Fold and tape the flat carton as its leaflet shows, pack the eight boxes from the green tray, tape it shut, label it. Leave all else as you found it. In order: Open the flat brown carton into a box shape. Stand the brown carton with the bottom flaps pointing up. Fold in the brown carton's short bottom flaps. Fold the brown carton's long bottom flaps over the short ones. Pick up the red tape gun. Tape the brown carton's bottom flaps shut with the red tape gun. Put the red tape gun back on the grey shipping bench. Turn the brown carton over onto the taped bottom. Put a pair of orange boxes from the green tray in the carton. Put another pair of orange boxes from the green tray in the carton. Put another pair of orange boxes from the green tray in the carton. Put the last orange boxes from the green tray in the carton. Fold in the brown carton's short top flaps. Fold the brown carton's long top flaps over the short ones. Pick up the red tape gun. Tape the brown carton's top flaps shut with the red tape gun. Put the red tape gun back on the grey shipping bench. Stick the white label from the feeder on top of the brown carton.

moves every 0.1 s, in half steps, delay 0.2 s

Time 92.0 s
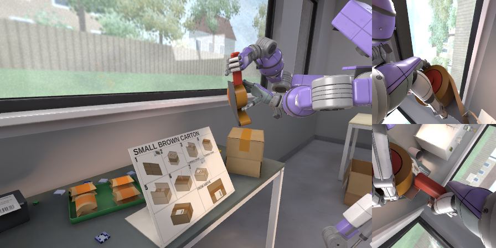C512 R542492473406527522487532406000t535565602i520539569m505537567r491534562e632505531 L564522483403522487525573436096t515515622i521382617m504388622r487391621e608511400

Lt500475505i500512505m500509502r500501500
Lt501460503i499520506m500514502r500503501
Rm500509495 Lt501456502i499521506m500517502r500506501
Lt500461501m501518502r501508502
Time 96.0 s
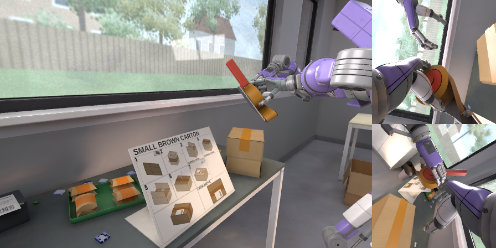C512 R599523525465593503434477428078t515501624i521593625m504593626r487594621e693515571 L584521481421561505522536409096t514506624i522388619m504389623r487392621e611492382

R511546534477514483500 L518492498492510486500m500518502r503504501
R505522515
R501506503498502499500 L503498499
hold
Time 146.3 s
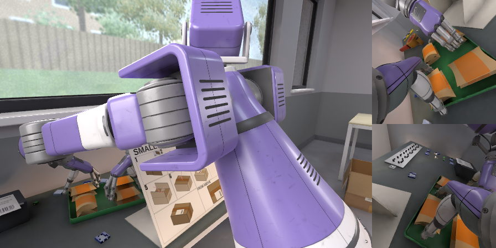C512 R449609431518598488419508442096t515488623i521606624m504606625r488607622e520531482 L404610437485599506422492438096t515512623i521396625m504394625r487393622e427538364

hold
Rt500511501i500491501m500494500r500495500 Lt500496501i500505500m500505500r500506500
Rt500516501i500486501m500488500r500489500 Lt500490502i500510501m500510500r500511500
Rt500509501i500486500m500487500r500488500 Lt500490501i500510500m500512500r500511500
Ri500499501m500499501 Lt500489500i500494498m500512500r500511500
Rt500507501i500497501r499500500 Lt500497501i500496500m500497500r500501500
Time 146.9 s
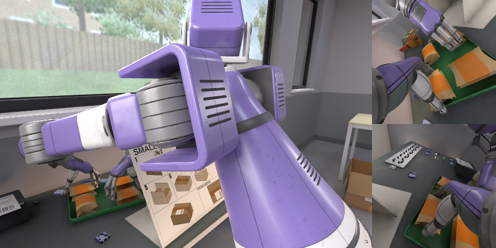C512 R449609431518598488419508442085t515497624i521597625m504598625r488599622e520531482 L404610437485599506422492438089t515506624i521404627m504401625r487401622e427538364

Rt500514502i500496502m500502501r500501500 Lt500492502i500499501m500497500r501500500
Rt500516502i500493501m500498500 Lt499488503i500507502m501499500
Rt500514501i500492501
Ri500491501m500497500r500498500 Lt500490501m500503500r500502500
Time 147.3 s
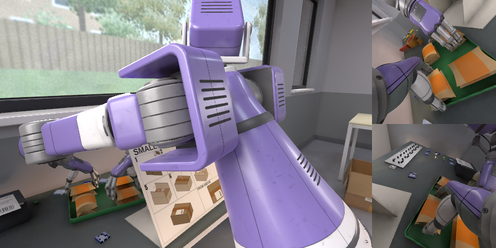C512 R449609431518598488419508442085t515498624i521598625m504599626r487598621e520531482 L404610437485599506422492438087t516503625i521400626m504402625r487403622e427538364

Li500505501r500503500
Rr500497500
hold
Lr500503501
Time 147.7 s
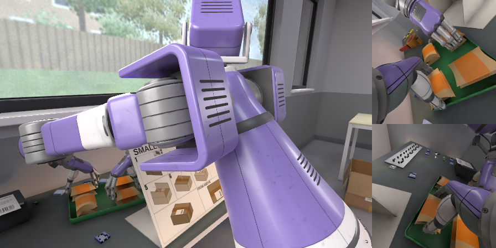C512 R449609431518598488419508442084t515499624i521597625m504598626r488597621e520531482 L404610437485599506422492438085t516503625i521402626m504402625r487403621e427538364

hold
R500488500 L500488500
R500464500e502474505 L500464500
R499444502e505462508 L500442500500498500500
R499436504502502501500e509458510 L501434496500492500500
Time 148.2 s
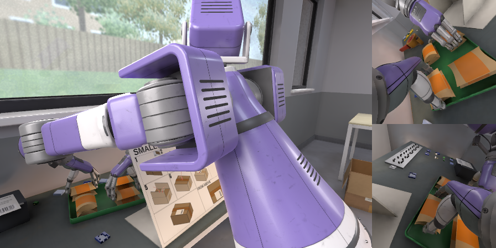C512 R449608431518598488419508442084t515499624i521597625m504598626r488597621e520529483 L404608437485599506422492438085t516503625i521402626m504402625r487403622e427537363

R500436511502506501500e515460512 L503436491501482498500e475458457
R500436523504510506500e522458515 L504432484501464496500e474452437
R499434532506512507500e529456515 L506428479501450492500e477450423
R499434536506514507500e530456516 L510428474503444491500e482448423
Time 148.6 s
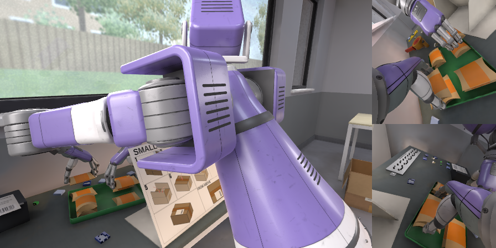C512 R449595433517598488417508444084t515499624i521597625m504598626r488597621e523520485 L404595436485599505428493431085t516503625i521402626m504402625r487403622e422527354

R499436536506514507500e532458512 L510430474503442491500
R499436538508514507500e533458510 L510428474502440490500
R499434536508514507500e530458507 L510428474502442490500
R499436536508516507500 L510430474502442490500
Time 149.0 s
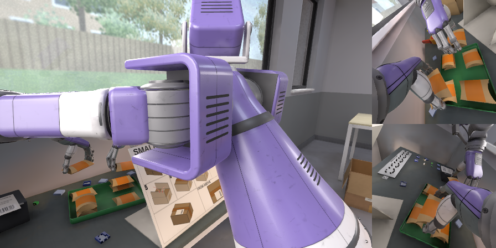C512 R449581440510599492412505453084t515499624i521597625m504598626r488597621e530511488 L406580431489599502461497408085t516503625i521402626m504402625r487403622e419516338

R499436536507516509500 L508428473502440490500
R499436538507514509500 L508428473502440490500
R499440536506514507500 L509434476501444492500
R498450527505512504500t499512501i499492501r501497501 L508444479500454494500
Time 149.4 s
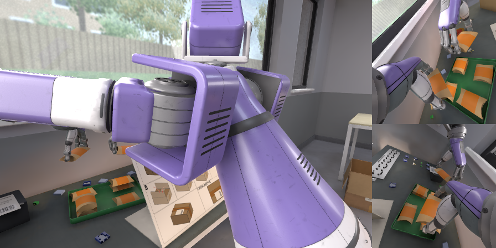C512 R448568448504600496407502463084t515499624i521597625m504598626r488597621e536504489 L408565425496600500502500400085t516503625i521402626m504402625r487403622e421504328

R499466519505508504500 L505462487502468494500r500502500
hold
hold
Rr500499500 L499500502498500499500
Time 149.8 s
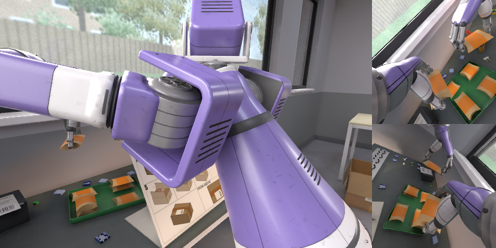C512 R448558454500600500404500470084t515498624i521597625m504598626r488597622e540501489 L410555421500600501531501405085t516503625i521402626m504402625r487403622e422499324

L500500500
R500500500
hold
B499498499
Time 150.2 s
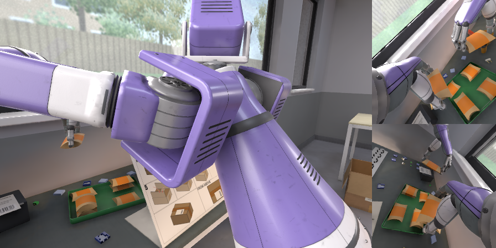C512 R448558454500600500404500470084t515498624i521597625m504598626r488598622e540501489 L410554421500600500532500405085t516502625i521402626m504402625r487403622e422499324

B498494498
B498491496
B497488495
L499500502 B496486493
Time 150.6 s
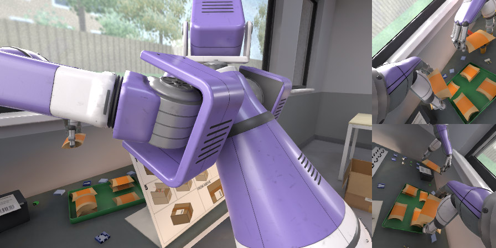C512 R450558455500600500404500471084t515498624i521597625m504598626r488598622e542501490 L412555423500600500531500405085t516502625i521402626m504402625r487403622e424499326

B495483493
B495481491
B494477490
B493475489
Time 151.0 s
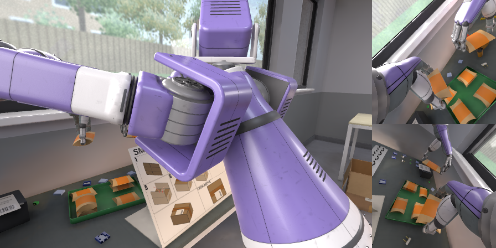C512 R458558461500600500404500473084t515498624i521597625m504598626r488598622e550501495 L418555430500600500529500404085t516502625i521402626m504402625r487403622e428499333

B492472488
B491470487
Rt501512501r500498500 B491469486
B490467485
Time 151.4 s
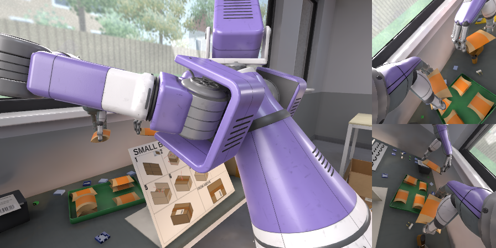C512 R471558471500600500403500476084t515498624i521597625m504598626r488598622e564501501 L430555442500600500526500403085t516502625i521402626m504402625r487403622e437499344

B490466485
B490463484
B489462483
B489461483
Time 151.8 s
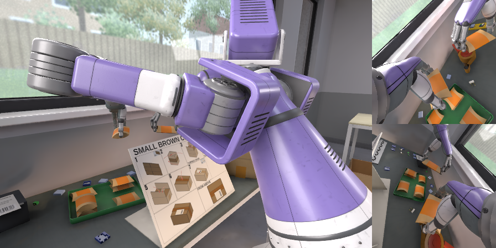C512 R488558483500600500402500481084t515498624i520597625m504598626r488597621e583501509 L446555456500600500521500402085t516502625i521402626m504402625r487403622e448499358

B488460482
B488460482
B488460482
Lt501490501i499503500 B489459482
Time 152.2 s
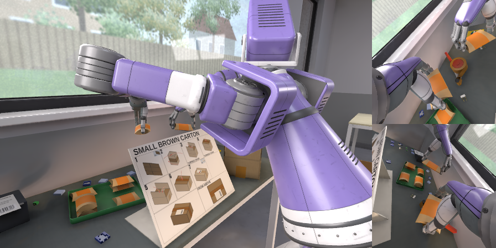C512 R508558496500600500401500486084t515498624i520597625m504598626r488597621e604501517 L465555471500600500516500401085t516502625i521402626m504402625r487403622e462499373

B489459482
B488459482
B488461482
Lt499490501i500505501m500504500 B488460482
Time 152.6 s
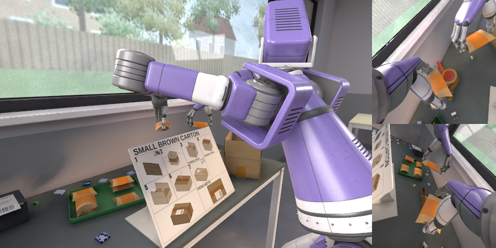C512 R529558509500600500400500491084t515498624i520597625m504598626r488597621e626501524 L485555486500600500511500401085t517502625i520402626m504402625r487403622e477499387

B489461483
B490463484
B490464484
Lt498490501r501503500 B490466485
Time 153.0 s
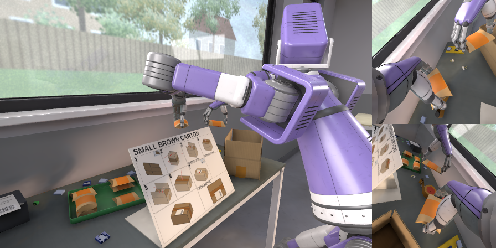C512 R550558519500600500400500496084t515498624i520597625m504598626r488597621e648501530 L505555498500600500506500400085t517502625i520402626m504402625r487403622e492499401

B490468486
B491469486
B492471487
B493473488
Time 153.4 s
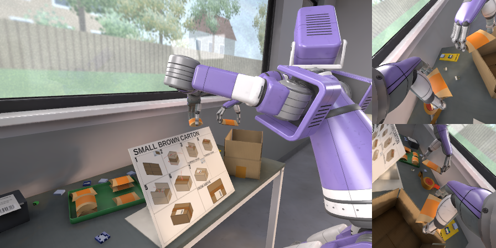C512 R569558527500600500400500500084t515498624i520597625m504598626r488597621e666501533 L522554508500600500502500400084t516502625i520402626m504403625r487403621e505499411

B493476489
B494479491
Lt497490501i501504501 B495482492
B496484493
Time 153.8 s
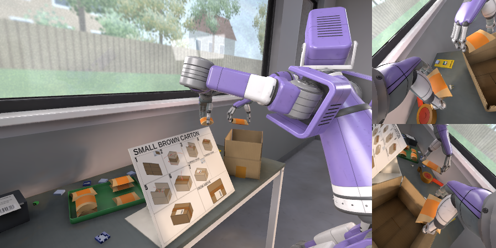C512 R583558533500600500400500504084t515498624i520597625m504598626r488597621e680501536 L536554515500600500498500400084t516502625i520402626m504403625r487403621e515499419

Ri501492501m499498500r500497501 B496487494
B497489495
B498492497
Rt500512501r500499500 Lt500490501 B499495498
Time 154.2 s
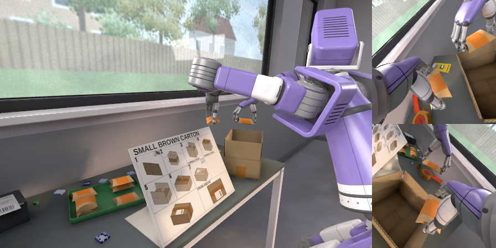C512 R590558536500600500400500506084t515498624i521597625m504598626r488597622e688501537 L543555519500600500497500400085t515502625i521402626m504403625r488403621e521499423

hold
hold
hold
hold
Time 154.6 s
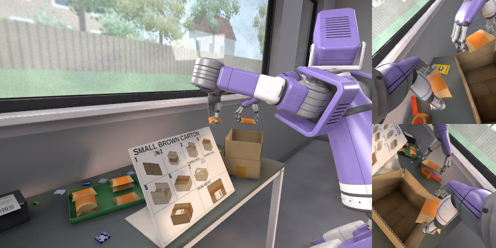C512 R592558536500600500400500506084t515498624i521597625m504598626r488597622e690501537 L544555520500600500496500400085t515502625i521402626m504403625r488403621e522499424

hold
R497510497508514503500 Lt501490501r500504501
R491520490514528507500
R488534485520536510500
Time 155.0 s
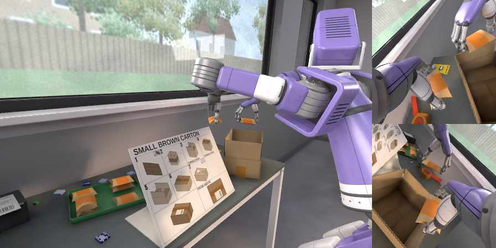C512 R592559536499600502400499510084t515498624i521597625m504598626r488597622e690500537 L544555520500600500496500400085t515502625i521402626m504403625r488403621e522499424

R488548487521536508500 Lt500489501r500502500
R489572490513526500500
R495592496502514490500
R501608498495508483500e455542507
